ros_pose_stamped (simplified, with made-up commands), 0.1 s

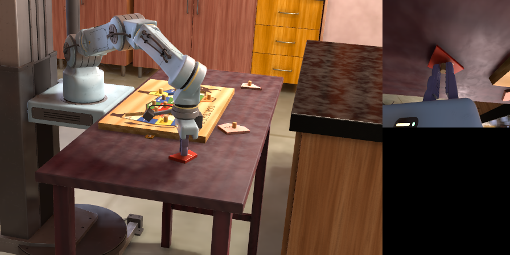R 552 -507 27, 0 0 -100, -39 92 0, 11. Base. Camera 846 -1803 575, -20 92 -35, 97 23 5
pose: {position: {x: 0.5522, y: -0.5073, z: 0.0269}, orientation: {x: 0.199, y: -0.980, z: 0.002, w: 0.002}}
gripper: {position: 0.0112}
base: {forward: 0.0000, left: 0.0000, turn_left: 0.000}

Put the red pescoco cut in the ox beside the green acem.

pose: {position: {x: 0.5522, y: -0.5073, z: 0.0310}, orientation: {x: 0.200, y: -0.980, z: 0.001, w: 0.002}}
gripper: {position: 0.0084}
